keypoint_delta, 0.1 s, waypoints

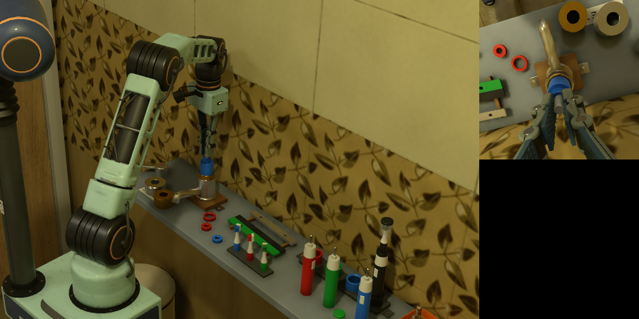R -56 1017 1806, -1 100 0, -65 0 76, 11. Base. Camera 1181, 2 50 86, 100 -3 0

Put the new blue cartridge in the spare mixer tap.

R499508499495499510509499494 B500500500
